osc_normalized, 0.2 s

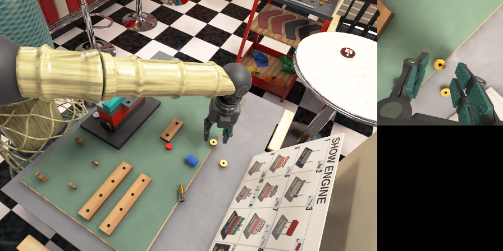R 837 185 74, -1 0 -100, 87 50 0, 47. Base. Camera 971 -282 724, -27 54 -80, 82 56 10

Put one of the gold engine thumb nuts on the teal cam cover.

[0.006, 0.003, -0.025, 0.000, 0.000, 0.000, 0.15, 0.000, 0.000, 0.000]
